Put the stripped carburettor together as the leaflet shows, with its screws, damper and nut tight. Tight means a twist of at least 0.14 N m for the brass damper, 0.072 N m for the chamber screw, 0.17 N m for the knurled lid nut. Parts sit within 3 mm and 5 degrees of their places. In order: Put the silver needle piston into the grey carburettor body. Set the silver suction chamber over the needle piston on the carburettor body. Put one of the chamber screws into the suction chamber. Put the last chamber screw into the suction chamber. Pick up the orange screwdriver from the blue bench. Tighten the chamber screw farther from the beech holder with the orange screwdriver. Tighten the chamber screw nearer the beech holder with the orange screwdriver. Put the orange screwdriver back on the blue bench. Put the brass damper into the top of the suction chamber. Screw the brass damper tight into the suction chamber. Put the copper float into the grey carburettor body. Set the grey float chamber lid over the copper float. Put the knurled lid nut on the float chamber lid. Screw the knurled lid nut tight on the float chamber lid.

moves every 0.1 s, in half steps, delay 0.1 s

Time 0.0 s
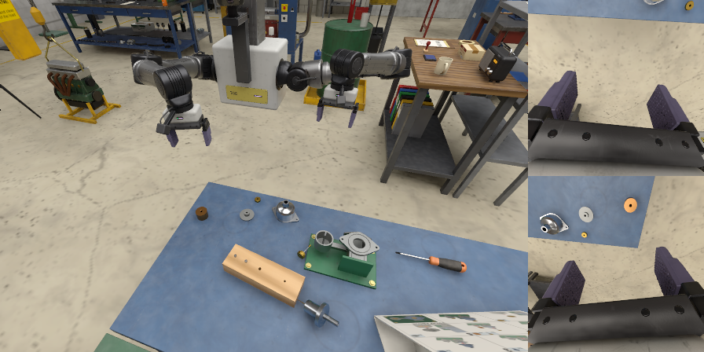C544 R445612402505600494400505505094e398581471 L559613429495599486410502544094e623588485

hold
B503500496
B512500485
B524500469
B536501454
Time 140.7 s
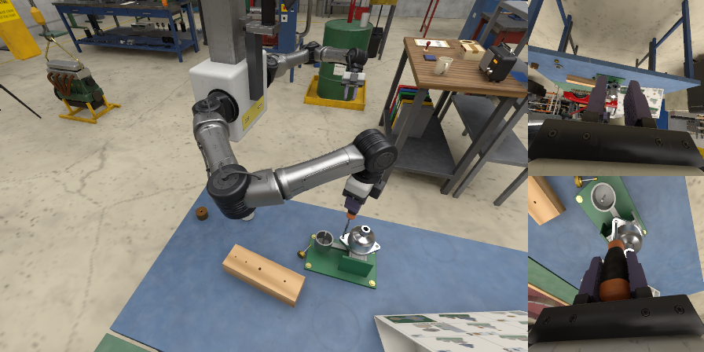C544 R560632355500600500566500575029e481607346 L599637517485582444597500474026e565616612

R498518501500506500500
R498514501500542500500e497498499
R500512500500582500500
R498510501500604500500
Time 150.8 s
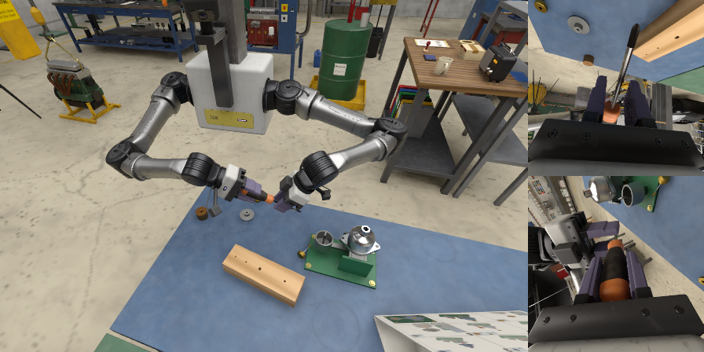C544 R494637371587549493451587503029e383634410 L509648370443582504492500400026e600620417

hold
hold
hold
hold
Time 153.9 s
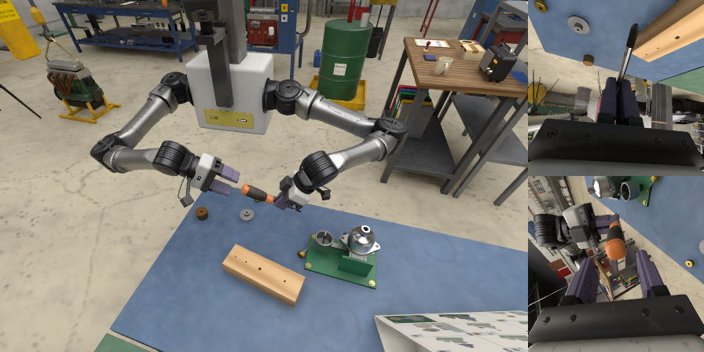C544 R478628372587549494451587503052e370630415 L509648370443582504492500400005e600620417

hold
L527492494489516497500
L556484489476532495500
L582476486469546490500
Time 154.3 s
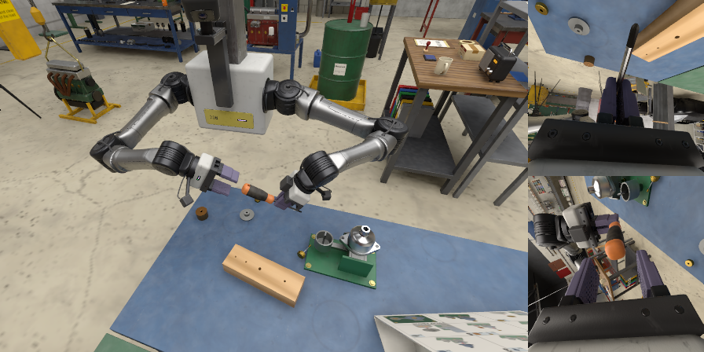C544 R477628372587549494451587503052e370630415 L511647369444583504488497401005e601620418

L595472485464556486500
L600468482463562487500
L602470481463564487500
L605470482466566485500
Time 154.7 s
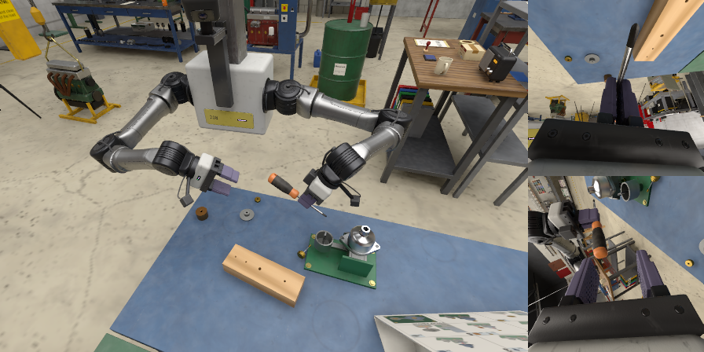C544 R477628372587549494451587503052e370630415 L530642366453588503450476417005e606615425

L605472482469566486500
L600474482470566485500
L600480482470568485500
L596494482473568485500
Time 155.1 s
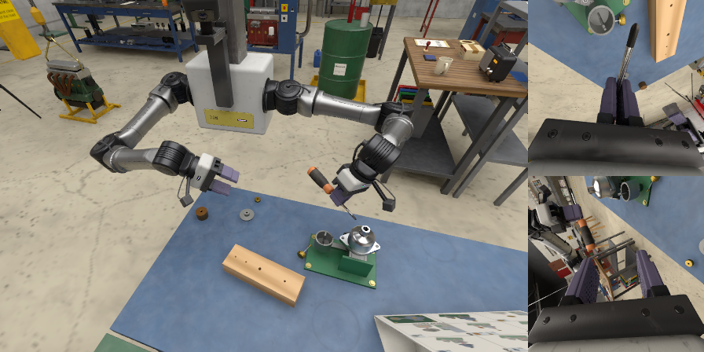C544 R477628372587549494451587503052e370630415 L552636362463593501416467457005e609612431

L594508483477568483500
L590526483478570482500
L585542484479570484500
L582558486481570483500
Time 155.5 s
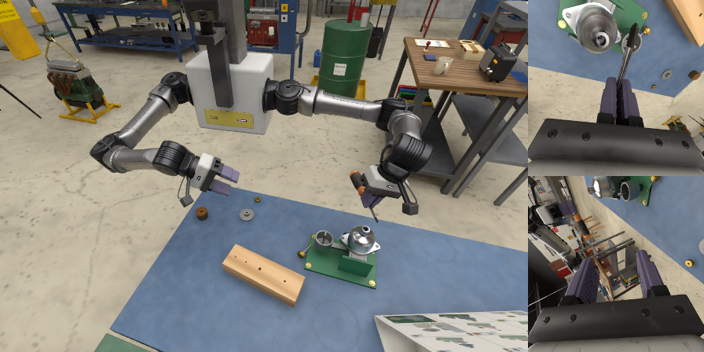C544 R477628372587549494451587503052e370630415 L572637359475597500404475510005e610611434

L580568487483570482500
L578574488486572483500
L579576485488572484500
L579576485492572482500
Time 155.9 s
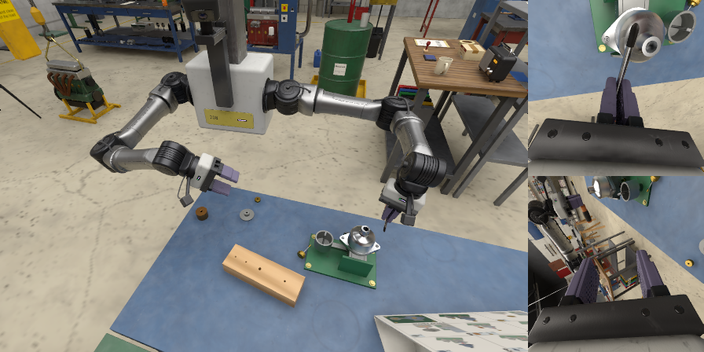C544 R477628372587549494451587503052e370630415 L589650356486599498420490559005e611611437

L577576486492572482500
L577576486494572481500
L578576488495572480500
L577576486498572480500
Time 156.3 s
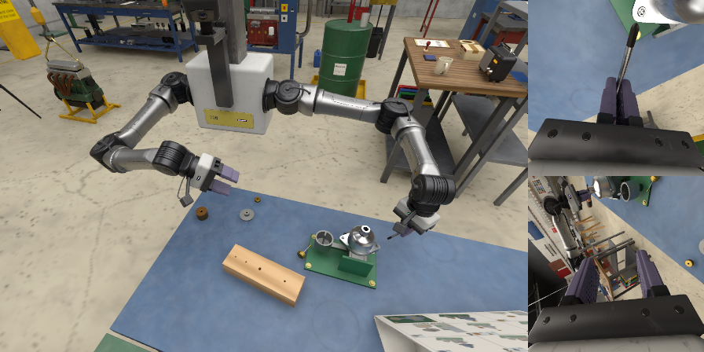C544 R477628372587549494451587503052e370630415 L606666353497600497461502592005e611613436

L577574486501572481500
L573572486503568480500
L565570488503560482500e486520476
L543562491502542487500
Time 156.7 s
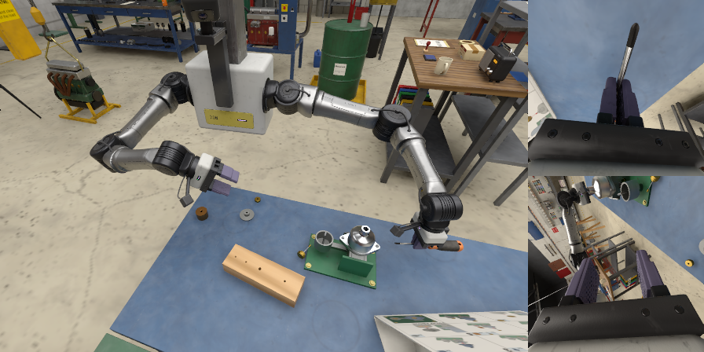C544 R477628372587549494451587503052e370630415 L622682350509600496512503599005e609618432

L524550493501522493500
L508546498
L502542499501502497500
L500526500
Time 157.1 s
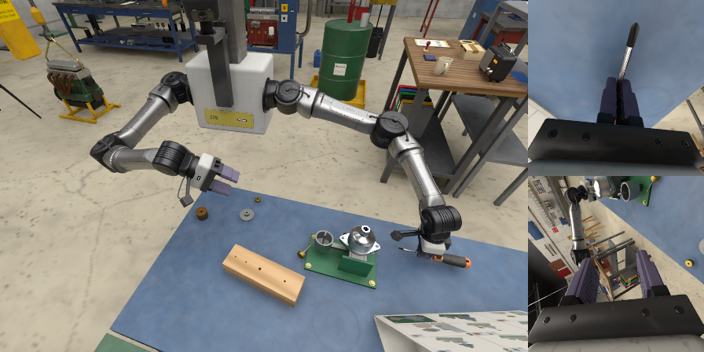C544 R477628372587549494451587503052e370630415 L628693349514599495532501595005e606622428

hold
hold
hold
hold
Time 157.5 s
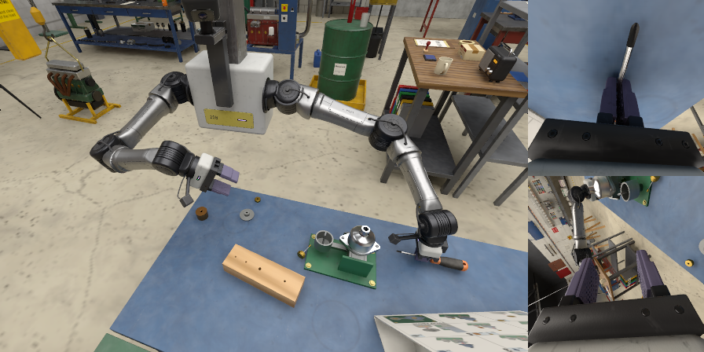C544 R477628372587549494451587503052e370630415 L628696349514599495533500595005e606624427

L499502498
L499506498
L499508498
L498508501
hold
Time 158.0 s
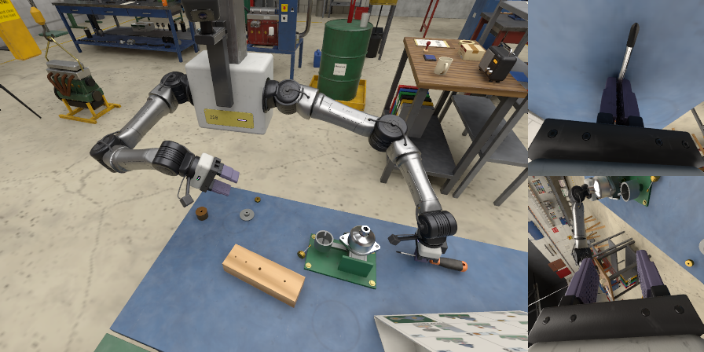C544 R477628372587549494451587503052e370630415 L628698349514599495533500595005e605624427

L500500500
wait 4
L499500498
hold
hold
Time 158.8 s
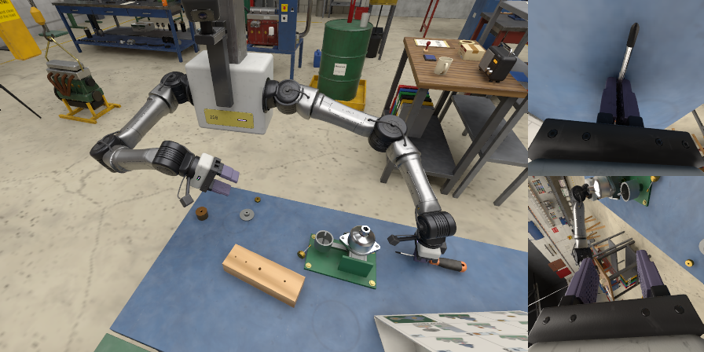C544 R477628372587549494451587503052e370630415 L628698349514599495533500595005e605624427

hold
L500500500500502500521
hold
hold
hold
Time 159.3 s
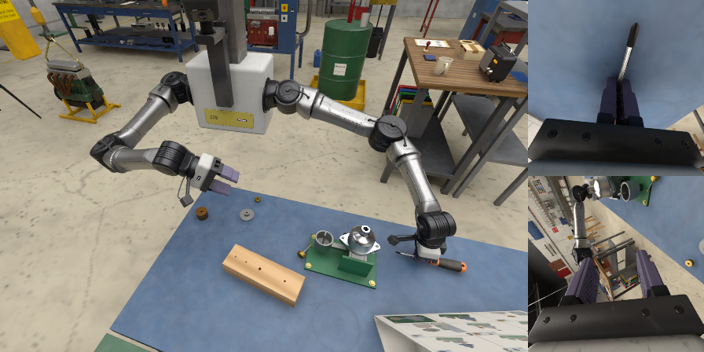C544 R477628372587549494451587503052e370630415 L628698349514599495533500594005e605625427

hold
hold
hold
hold
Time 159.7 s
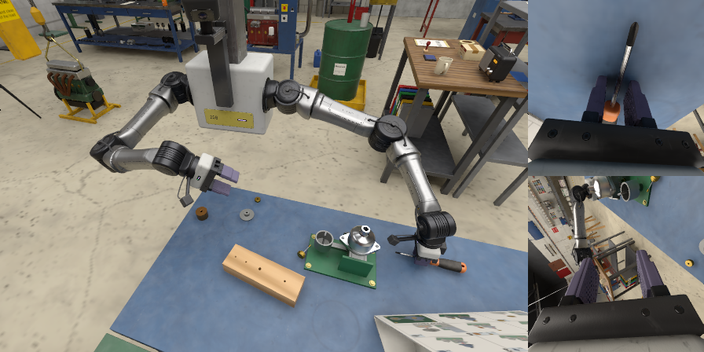C544 R477628372587549494451587503052e370630415 L628698349514599495533500594026e605625427

L497472499
L492442498500498500512
L477420488498490501500
L461412476497484502500
L448408470497480502500
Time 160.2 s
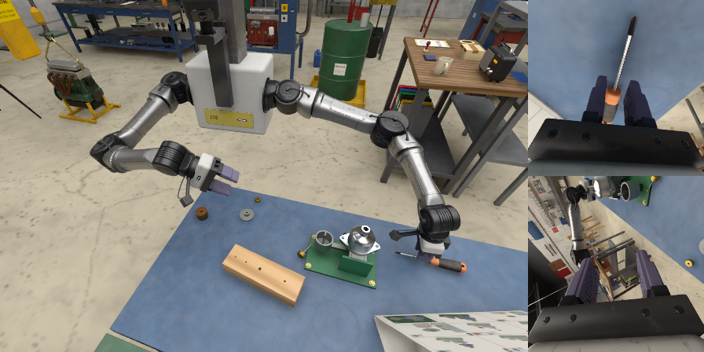C544 R478628372587549494451587503052e370630415 L626688348514599495531501595026e607621428

L444410467496478500500
L443410465494476501500
L442412466495476503500
L433416467495474503500
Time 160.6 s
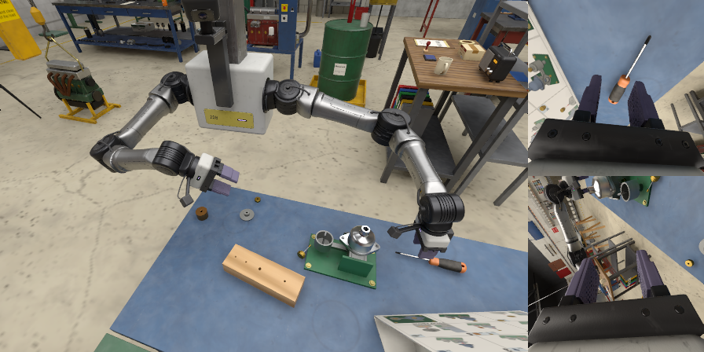C544 R477628372587549494451587503052e370630415 L614668341514599493515505599038e606618426

L423424470495474503500
L413436476495474503500
L405448483495474503500
L396464490495474503500
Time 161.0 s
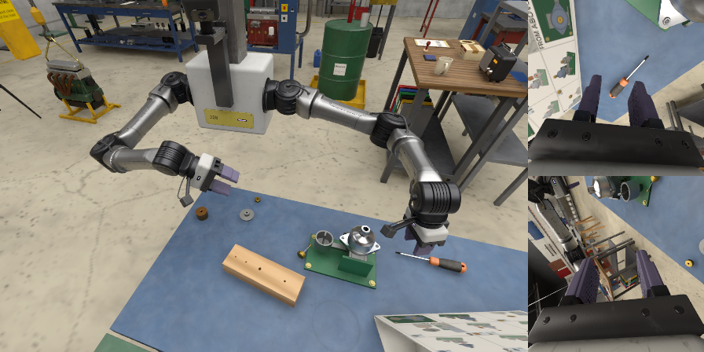C544 R477628372587549494451587503052e370630415 L598652335514599492496509599038e602617420

L391478495495474503500e480500472
L390490501497474502500e478498469
L387500504498476504500e476506470
L389510511496476505500
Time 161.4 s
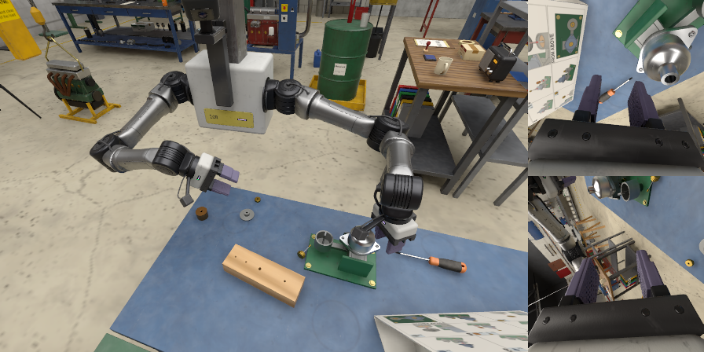C544 R477627372587549494451587503052e370630415 L576646334514599490476513596038e598616413

L392518516496474505500
L396532523495474503500
L401542529495474503500
L411556537496474505500
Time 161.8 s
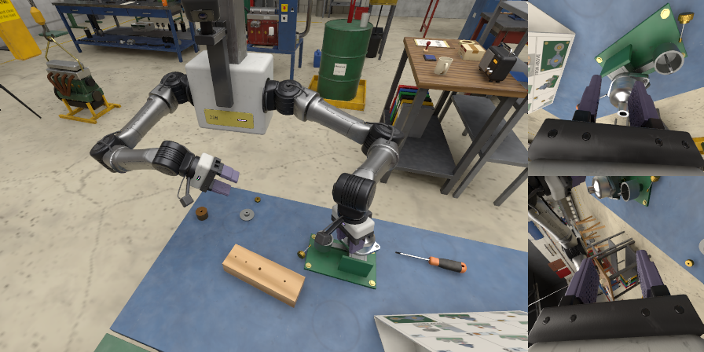C544 R477627372587549494451587503052e370630415 L552650337513599489459515590038e593620407

L420566541496474505500
R500500500 L427572546495476503500
L433576548496476505500
L442578544496478505500
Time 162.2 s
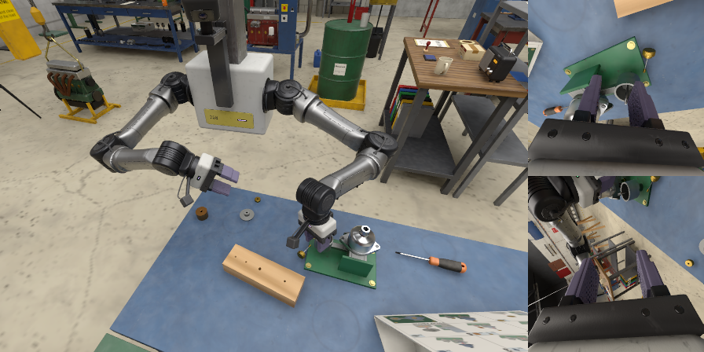C544 R477628372587549494451587503052e370630415 L534663345513598488442517580038e589627405

L452576537498482504500
L472568520498488501500
L491558505
L502534499
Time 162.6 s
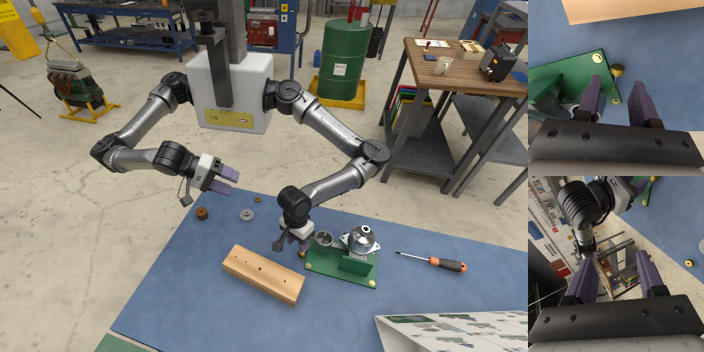C544 R477628372587549494451587503052e370630415 L524679353512598487432518571038e586635405

L502512499
hold
hold
L503520498
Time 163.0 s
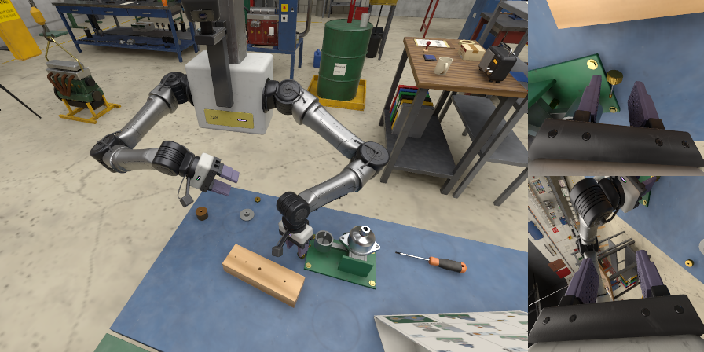C544 R477627372587549494451587503052e370630415 L524683353512598487432518571038e586636405

L507542496498500501500
L506552494
L506548494
L506540494
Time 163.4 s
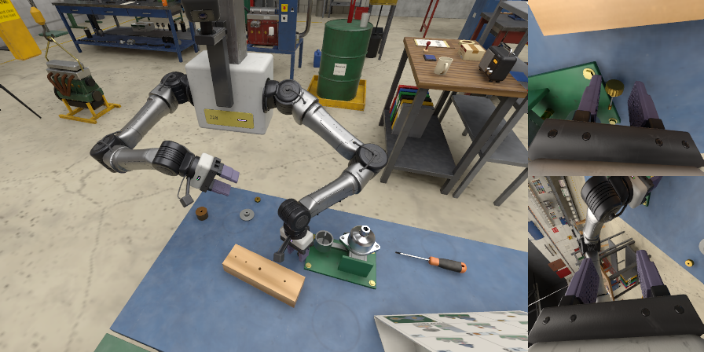C544 R477628372587549494451587503052e370630415 L526692352512598487431518571038e586639406

L504528495
L502514499
L500504500
hold
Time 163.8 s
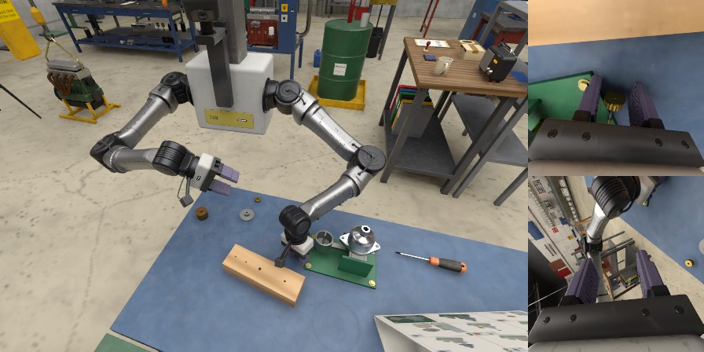C544 R477628372587549494451587503052e370630415 L526697351512598487431518571038e585641406

L500500500500500500480
hold
L500500500
hold
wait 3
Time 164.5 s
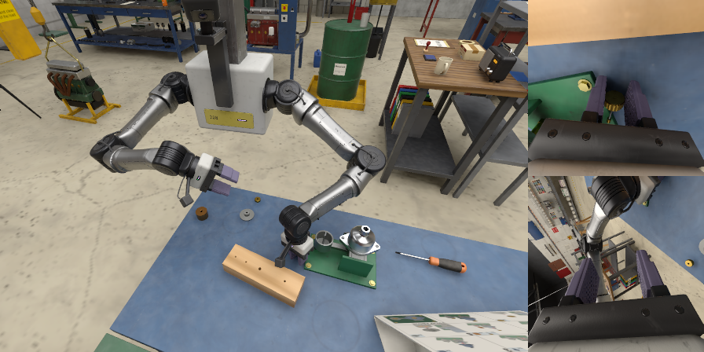C544 R477628372587549494451587503052e370630415 L526697351512598487431518571026e585641406

hold
L500498500
L500488500
L500476500
L499460498
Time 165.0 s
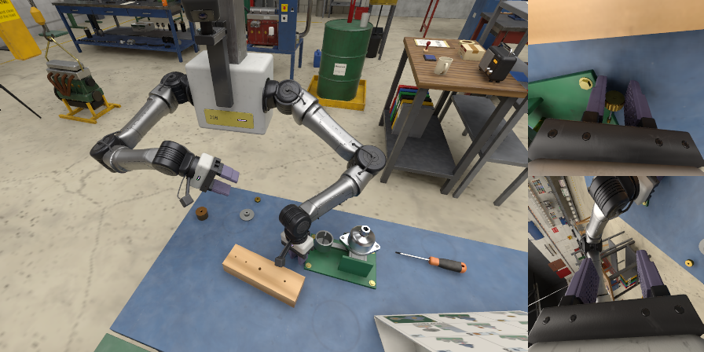C544 R477628372587549494451587503052e370630415 L526695351512598487431518571026e585641406

L500450500
L500448500
L500456500
L500474500
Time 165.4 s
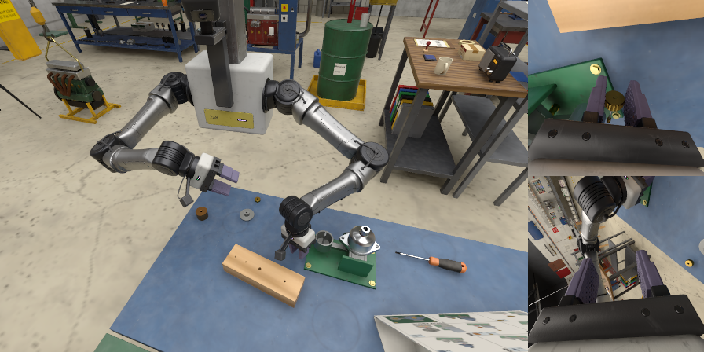C544 R477627372587549494451587503052e370630415 L526685351512598487431518571026e586637406

hold
hold
L500500500
L500496500499500503500
L501472497494500510500
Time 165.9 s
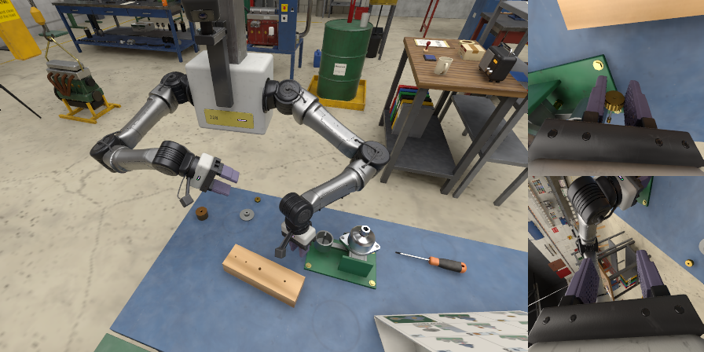C544 R477628372587549494451587503052e370630415 L526683351512598487431518571026e587636406

L502446496488502519500e529470518
L504418495483504526500
L504400495478504531500
L504392495476504534500
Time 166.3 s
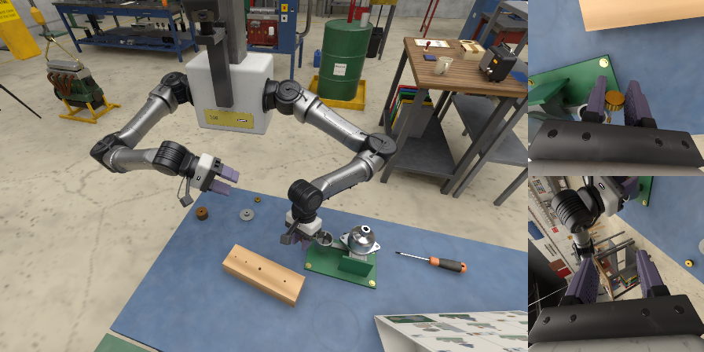C544 R477628372587549494451587503052e370630415 L527670350497597477430515570026e592631409

L504392495474504535500
L504390495474506535500
L506390494474506535500
L511394496474504535500
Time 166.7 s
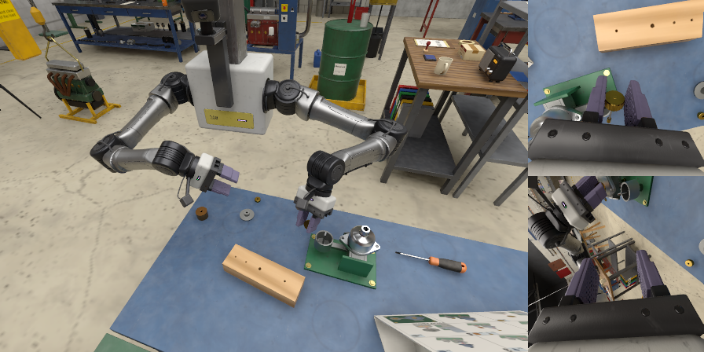C544 R477627372587549494451587503052e370630415 L528646349472587460430510570026e601622419

L519400496472504536500
L533416497472506536500
L550434499472506536500
L571452499472504536500
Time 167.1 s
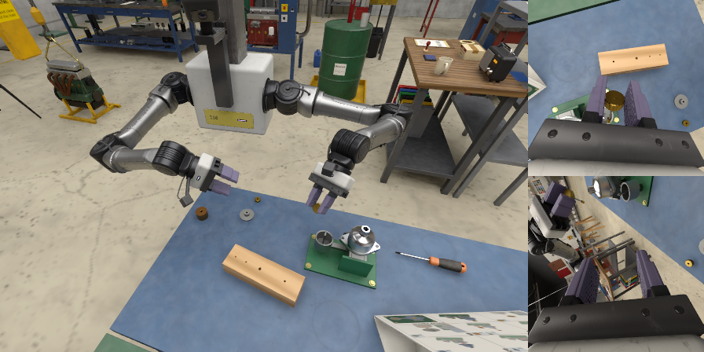C544 R477627372587549494451587503052e370630415 L533627349450567446430506572026e609614431

L582466499474504535500
L585482500475504533500e520462580
L581492500476502527500
L576500500478502526500
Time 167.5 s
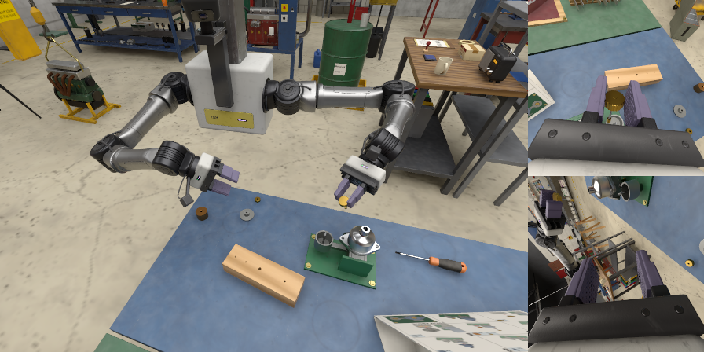C544 R477627372587549494451587503052e370630415 L550621349434541437432502573026e615603450

L572512501480502525500
L567518501478502526500
L556536501476504527500
L546558499476504530500
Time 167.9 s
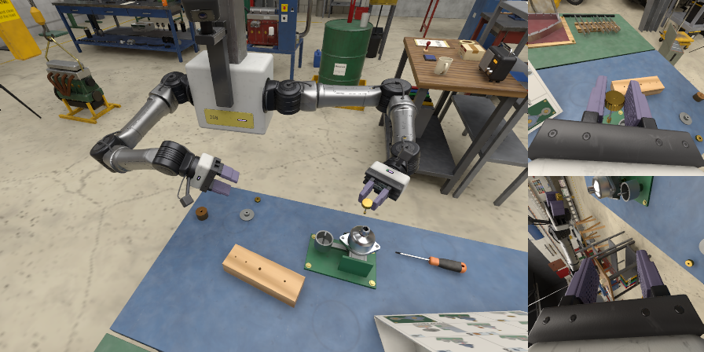C544 R477628372587549494451587503052e370630415 L565623349428518433432501573026e616606459

L530564499481502523500
L514554501490500510500
L504534500
L500516500
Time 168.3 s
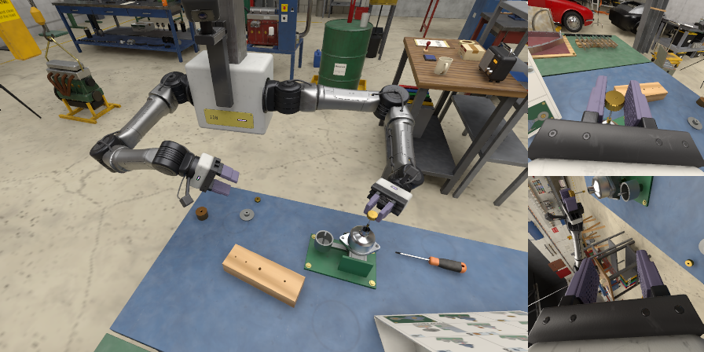C544 R477628372587549494451587503052e370630415 L571635349426501433433500574026e616612458

L500504500500500500500
hold
hold
L498506501
L498516501
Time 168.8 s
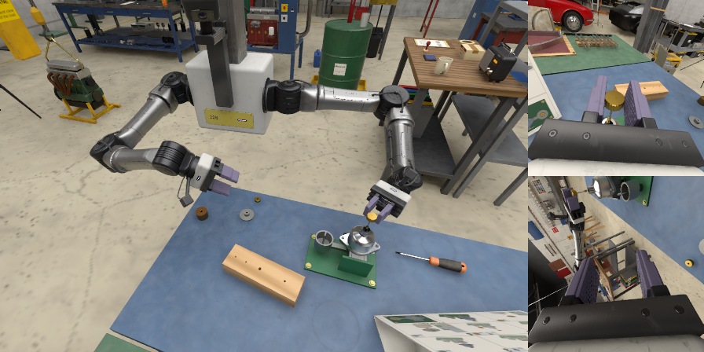C544 R477628372587549494451587503052e370630415 L571636349426501433433500574026e616613458

L498524501
L500530500
L500532500
L500530500
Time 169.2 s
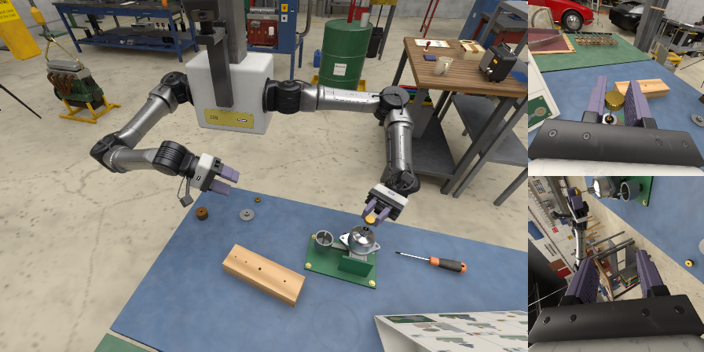C544 R477628372587549494451587503052e370630415 L570641350426501433433500574026e616613457

L500522500
hold
hold
hold
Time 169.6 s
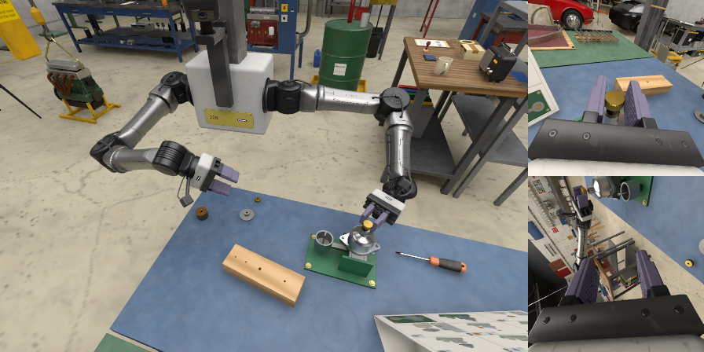C544 R477628372587549494451587503052e370630415 L570646350426501433433500574026e616613455

L500500500
L500504500
L500508500
L500510500
L500510500
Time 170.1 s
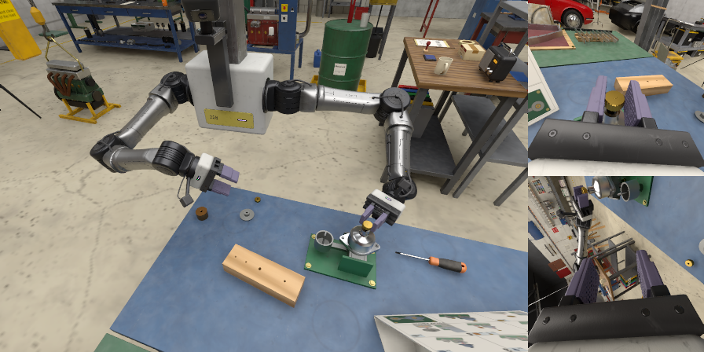C544 R477628372587549494451587503052e370630415 L570646350426501433433500574026e616613455

L500510500
L500508500
L500500500500500500500
hold
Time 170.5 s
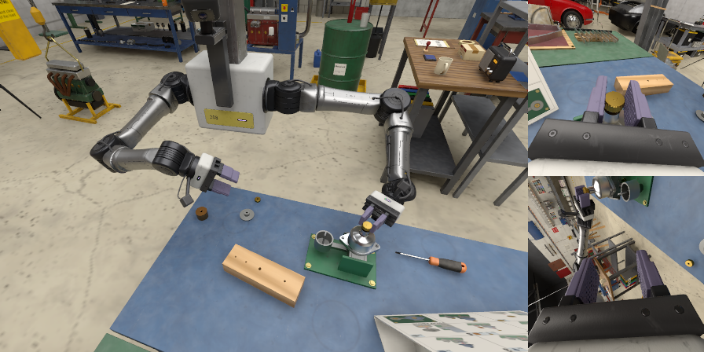C544 R478627372587549494451587503052e370630415 L570648350425500433433500575025e616613454

hold
hold
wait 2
L499500498502498499515
hold
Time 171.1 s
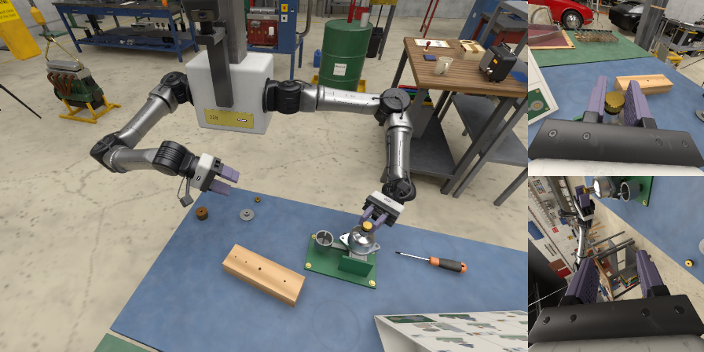C544 R477628372587549494451587503052e370630415 L570648350425500433433500575025e616613454

L499500498500500500500
hold
L500500500
hold
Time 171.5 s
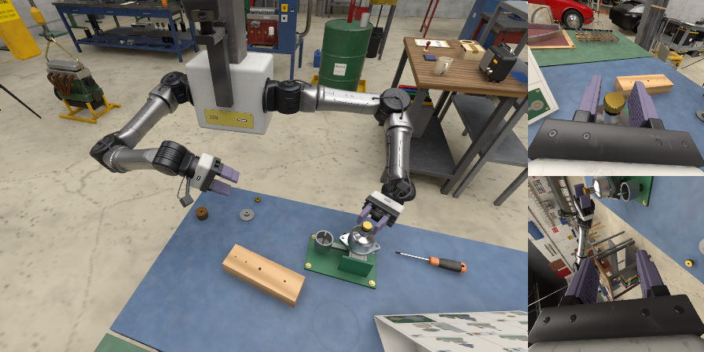C544 R477627372587549494451587503052e370630415 L570648349426501433433500574040e616613454

hold
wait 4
L501500502
hold
hold
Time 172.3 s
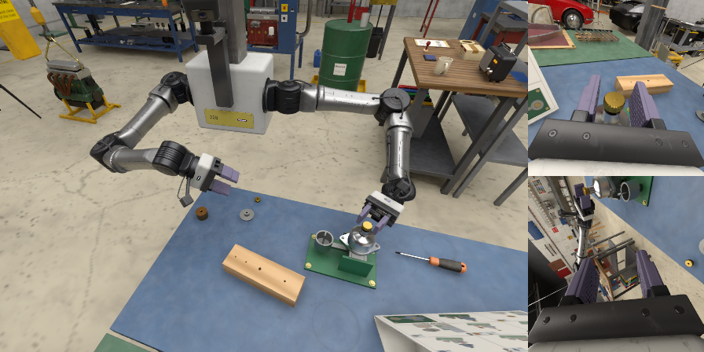C544 R477627372587549494451587503052e370630415 L570648350426501433433500574040e616613454

hold
L500502500508500491500
L497506499517500481500
L497508499524500473500
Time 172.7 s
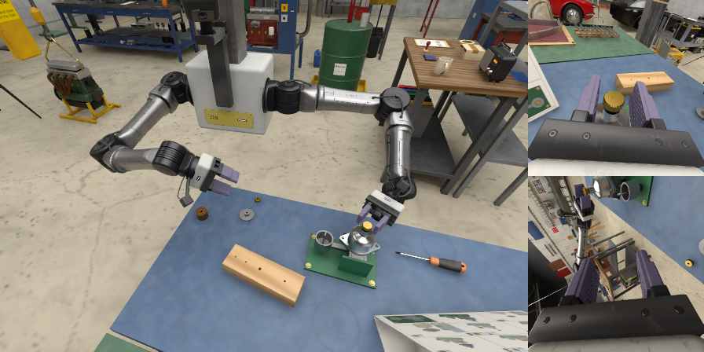C544 R477627372587549494451587503052e370630415 L570648350426507433433500574040e616613455

L497508499528502468500
L499508498530500467500
L501508497530500467500
L500508500531500466500
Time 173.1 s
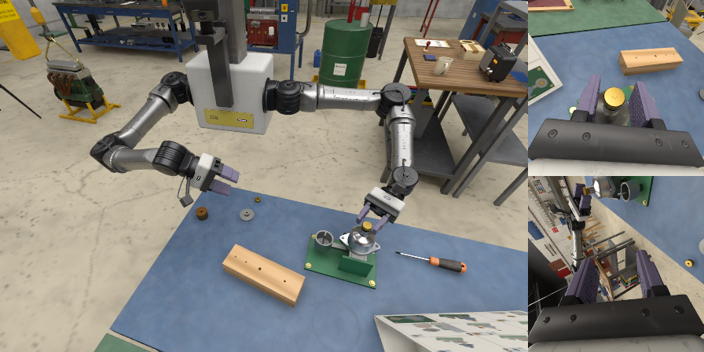C544 R477628372587549494451587503052e370630415 L570650349431536438433500574040e616609455

L500508500531500466500
L500508500530500464500
L503506501530500464500
L504506502530498464500
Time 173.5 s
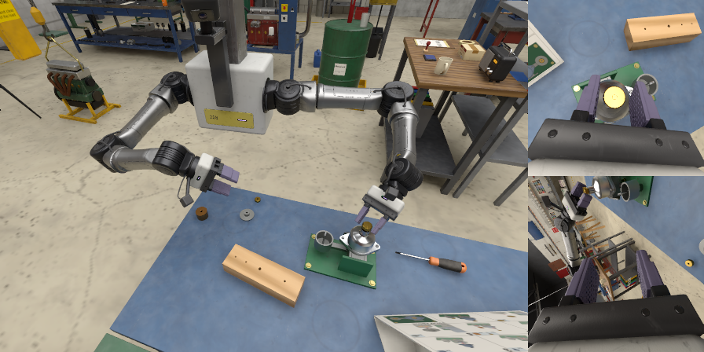C544 R477628372587549494451587503052e370630415 L570651349443565450434500575040e615606452

L504506502531498466500
L503506501531500466500
L504504500530500464500
L504504502530500464500
